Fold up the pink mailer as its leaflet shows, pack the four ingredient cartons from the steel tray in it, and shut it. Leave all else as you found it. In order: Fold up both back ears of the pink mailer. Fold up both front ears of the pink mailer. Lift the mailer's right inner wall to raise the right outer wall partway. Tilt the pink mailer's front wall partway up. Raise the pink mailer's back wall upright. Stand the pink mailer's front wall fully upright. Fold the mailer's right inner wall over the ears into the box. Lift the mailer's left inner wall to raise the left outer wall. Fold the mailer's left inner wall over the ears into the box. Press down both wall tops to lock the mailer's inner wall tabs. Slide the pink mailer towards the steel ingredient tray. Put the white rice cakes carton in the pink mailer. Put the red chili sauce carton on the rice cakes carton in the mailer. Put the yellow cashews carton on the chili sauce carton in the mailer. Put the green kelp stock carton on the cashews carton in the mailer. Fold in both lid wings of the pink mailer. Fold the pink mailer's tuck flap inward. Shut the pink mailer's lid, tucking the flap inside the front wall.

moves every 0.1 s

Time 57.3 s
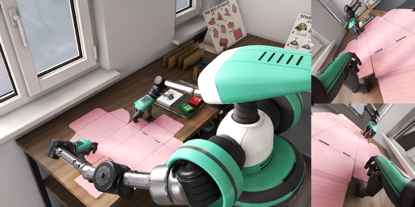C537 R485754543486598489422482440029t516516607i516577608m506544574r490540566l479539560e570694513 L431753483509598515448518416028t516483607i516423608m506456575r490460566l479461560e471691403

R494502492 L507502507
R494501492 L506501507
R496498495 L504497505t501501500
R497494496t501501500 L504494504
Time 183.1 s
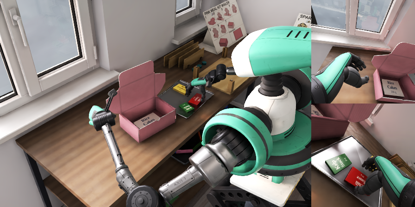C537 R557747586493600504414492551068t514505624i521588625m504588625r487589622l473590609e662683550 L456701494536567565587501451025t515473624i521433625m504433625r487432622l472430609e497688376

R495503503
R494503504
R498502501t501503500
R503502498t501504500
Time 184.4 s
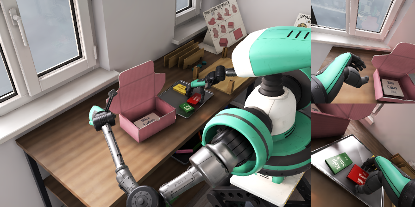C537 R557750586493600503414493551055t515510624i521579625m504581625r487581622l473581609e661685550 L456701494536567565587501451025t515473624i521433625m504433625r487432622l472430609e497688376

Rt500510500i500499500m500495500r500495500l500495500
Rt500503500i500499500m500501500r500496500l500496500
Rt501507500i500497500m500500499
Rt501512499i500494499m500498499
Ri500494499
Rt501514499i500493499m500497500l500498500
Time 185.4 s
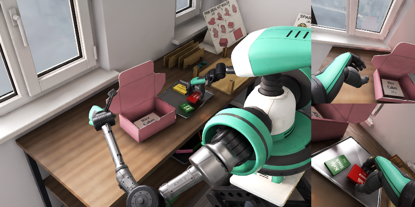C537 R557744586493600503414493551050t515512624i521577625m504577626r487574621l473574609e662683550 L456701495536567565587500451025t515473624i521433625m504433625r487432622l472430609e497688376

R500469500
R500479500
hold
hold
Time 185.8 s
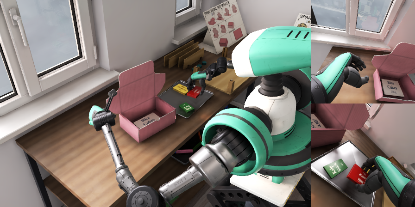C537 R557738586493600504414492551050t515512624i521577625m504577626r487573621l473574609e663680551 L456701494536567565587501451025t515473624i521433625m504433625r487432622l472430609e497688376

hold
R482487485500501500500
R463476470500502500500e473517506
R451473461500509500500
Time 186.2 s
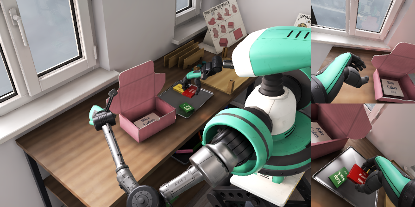C537 R547732579493600504416492553050t515512624i521577625m504577626r487573621l473574609e658684552 L456701494536567565587501451025t515473624i521433625m504433625r487432622l472430609e497688376

R449478459500516500500
R447484457500520500500
R447490456500519500500
R446496455500512500500
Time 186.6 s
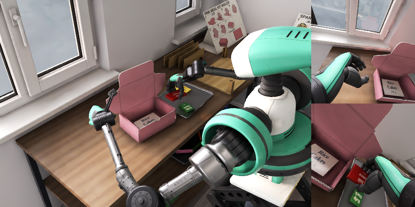C537 R525726561494600505432492573050t515512624i521577625m504577626r487573621l473574609e632697551 L456701495536567565587501451025t515473624i521433625m504433625r487432622l472430609e497688376

R446499454e435511484
R446500454e440505481
R447501455e443502477
R452510459e451502475
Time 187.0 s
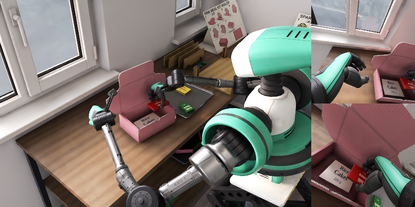C537 R502726543495600506433492574050t515512624i521577625m504577626r487573621l473574609e606700544 L456701494536567565587501451025t515473624i521433625m504433625r487432622l472430609e497688376

R460521467
R476535482
R490543496
R499541503
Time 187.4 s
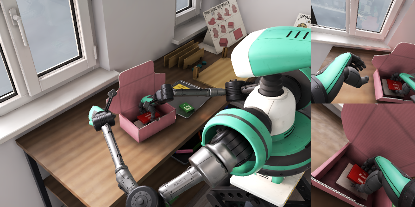C537 R493740537495600506433492574050t515512624i521577625m504577626r487573621l473574609e596703536 L456701494536567565587500451025t515473624i521433625m504433625r487432622l472430609e497688376

R501531502499500501500t501510499i499495499m500497499
R501517500t500503500i500498500m500499500
Rt500499500i500501500m500501500r500501500l500501500
Rt500499500m500502500r500502500l500502500
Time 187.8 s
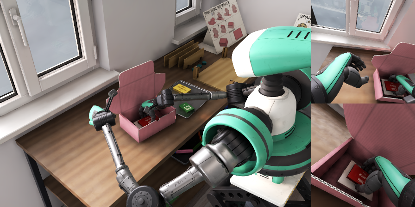C537 R493745537494600506433492574052t515511624i521578625m504578626r487574621l473574609e597705534 L456700494536567565587501451025t515473624i521433625m504433625r487432622l472430609e497688376

Rt500498500i500502500m500502500r500502500l500503500
Rt500497500i500502500m500502500r500503500l500503500
Rt500493500i500506500m500507500r500507500l500507500
Rt500490500i500508500m500509500r500514500l500511500
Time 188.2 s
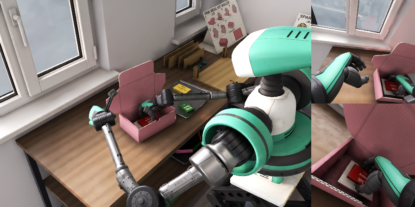C537 R493745537494600505433492574058t515510624i521584625m504583626r487581621l473581609e597705534 L456701494536567565587501451025t515473624i521433625m504433625r487432622l472430609e497688376

Ri500506500r500511501
Rt501490500r500505500l501504500
Rt501491500
hold
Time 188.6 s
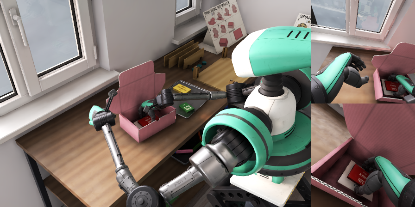C537 R493745537494600505433492574070t515503625i521588625m504588626r487588621l473587609e597705534 L456701494536567565587501451025t515473624i521433625m504433625r487432622l472430609e497688376

R502501500t500494499l500501500
R503479499e499493506
R505455500i500502500m500502500r500502500l499505499e498486511
R516447508t500502500e507485517
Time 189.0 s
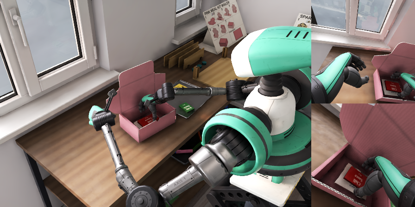C537 R494737536494600505433492574075t515499624i521588625m504589626r487589621l473590609e597703536 L455701495536567565587500451025t515473624i521433625m504433625r487432622l472430609e497688376

R530459520t500504501i500502500e522490522
R543477532
R550490540
R554498543t500501500
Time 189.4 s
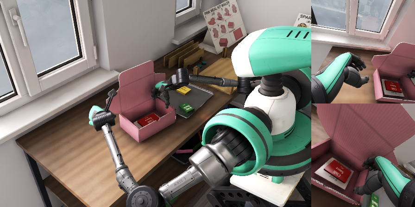C537 R512726550494600505433492574072t515503625i521590625m504590626r487590621l473591608e611700545 L456701495536567565587500451025t515473624i521433625m504433625r487432622l472430609e497688376

R555498543e560491520
R555498542501500499500e561486517
R552499543501503499500e556483512
R541502545500514500500
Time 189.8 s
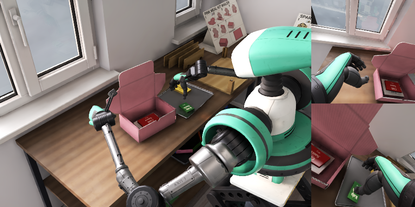C537 R534725568494600506436492576072t515503625i521590625m504590626r487590621l473591608e636696552 L456701494536567565587501451025t515473624i521433625m504433625r487432622l472430609e497688376

R529504548500525500500
R514507546500534499500
R504508543500540499500
R499509540500542500500
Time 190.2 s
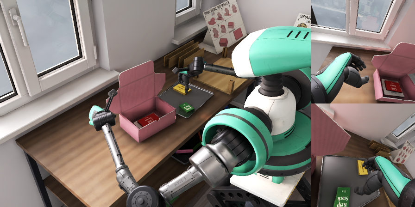C537 R540728586498600507480493598072t515503625i521590625m504590626r487590621l473591608e634696551 L456701494536567565587501451025t515473624i521433625m504433625r487432622l472430609e497688376

R498509540500542500500e454503495
R498509539500542500500e450497494
R498509539500541499500
R498508535500537499500
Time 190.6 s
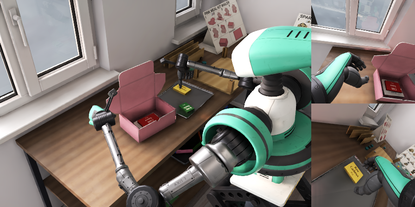C537 R541732603502600506537493592072t515503625i521590625m504590626r487590621l473591608e614696549 L456701494536567565587501451025t515473624i521433625m504433625r487432622l472430609e497688376

R498507530501533499500
R498505524501527500500
R499503513501516500500
hold
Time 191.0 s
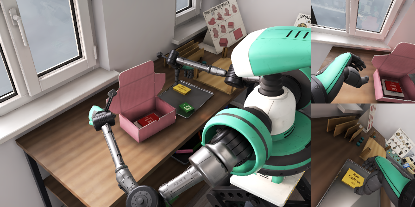C537 R540734611504600506564493576072t515503625i521590625m504590626r487590621l473591608e597689546 L455701494536567565587500451025t515473624i521433625m504433625r487432622l472430609e497688376

hold
hold
hold
R500521502
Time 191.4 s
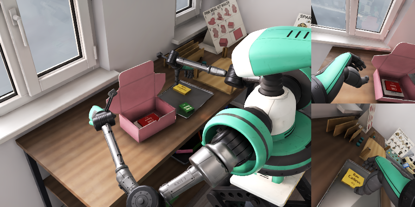C537 R540734611504600507564492576072t515503625i521590625m504590626r487590621l473591608e597689546 L456701494536567565587501451025t515473624i521433625m504433625r487432622l472430609e497688376

R500541504
R500545503
R500532501
R500517500
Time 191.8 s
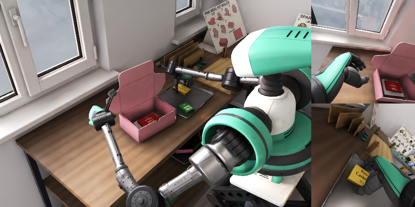C537 R540749613504600507564492577072t514503624i521590625m504590626r487590621l473591608e593691542 L456701494536567565587501451025t515473624i521433625m504433625r487432622l472430609e497688376

R501507499
Rt500505500i500495500m500494500r500494500l500494501
Rt500510500i500489500m500489500r500488500l500488501
Rt500512500i500488500m500488500r500487500l500490500
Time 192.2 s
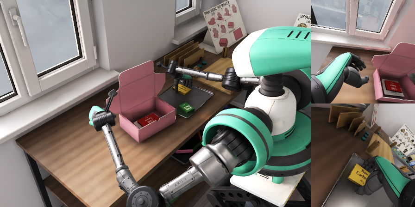C537 R540749612503600506564494577065t515505624i521585625m504584626r487584621l473584611e593691542 L456701494536567565587501451025t515473624i521433625m504433625r487432622l472430609e497688376

Rt500513500i500494500m500495500r500495500l500494499
Rt501513500i500495500m500495499r500497500l499500499
Rt501505500i500498499m500499499r500495500l500497500
Rt501508500i500495499m500497499
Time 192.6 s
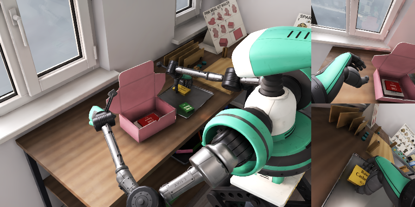C537 R540749612503600506564494577055t515507624i521578625m504577625r487576621l473577609e593691542 L456701494536567565587501451025t515473624i521433625m504433625r487432622l472430609e497688376

Rt501513500i500494500r500499500l500497500
Ri500496500
Rt500515500i500495500m500497500l500498500
R502499500l500498500
R502487501i499494499m500496499
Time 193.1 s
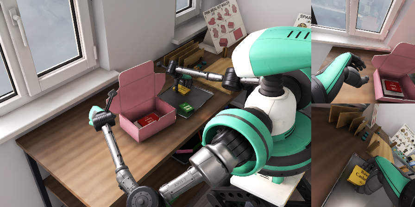C537 R540749612503600506564494577053t515509625i521577626m504577625r487577621l473574609e593691542 L456701494536567565587501451025t515473624i521433625m504433625r487432622l472430609e497688376

R501475501t500514499i499493499
R500467500
R501473499
R500486500
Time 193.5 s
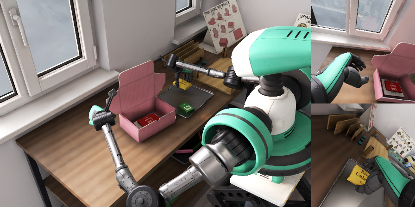C537 R540738612504600507564492576053t515509625i521577626m503577625r487577621l473573609e595690544 L456700494536567565587501451025t515473624i521433625m504433625r487432622l472430609e497688376

hold
R500500500
hold
hold
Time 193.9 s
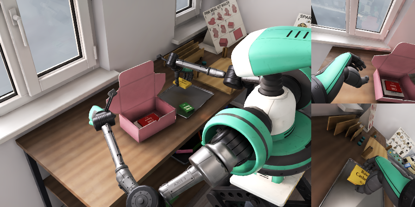C537 R540738613504600506564492576053t515509625i521577626m503577625r487577621l473573609e595690544 L456701495536567565587500451025t515473624i521433625m504433625r487432622l472430609e497688376

R500494490500489500500e522509508
R500489479500479500500
R501487472500472500500
R500485467500467500500
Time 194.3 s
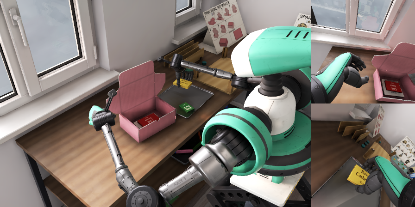C537 R540734606503600508544492590053t515509625i521577626m503577625r487577621l473573609e608695548 L456701495536567565587500451025t515473624i521433625m504433625r487432622l472430609e497688376

R500483462500462500500t499513499i500493499
R500484459500460500500e548502509
R500487459500459500500e546497508
R499490460500459500500e542494506
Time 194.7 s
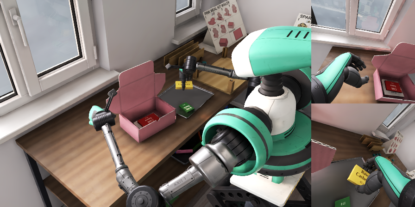C537 R539728590498600509490491599053t514509625i521577625m503577625r487577621l473573609e628697551 L456701494536567565587501451025t515473624i521433625m504433625r487432622l472430609e497688376

R498492460500459500500e537493505
R493493458499461500500e528492503
R486495456499465500500
R471496455499478500500
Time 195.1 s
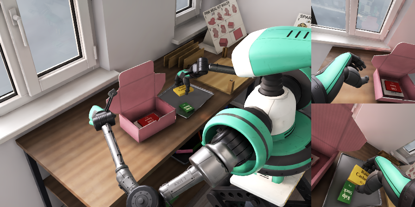C537 R536726573495600507440492580053t514509625i521577625m503577625r487577621l473573609e639694552 L456700495536567565587501451025t515473624i521433625m504433625r487432622l472430609e497688376

R457500455499491500500
R448500456
R448500457e443510486
R449499456e444505483
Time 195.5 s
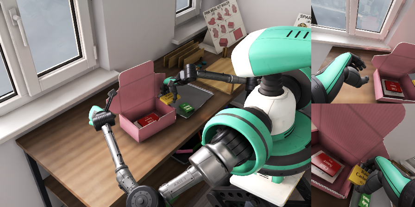C537 R517726555495600505434492575053t514509625i521577625m503577625r487577621l473573609e619700548 L455701495536567565587500451025t515473624i521433625m504433625r487432622l472430609e497688376

R450500457e445502480
R452505459
R457514465
R471527479
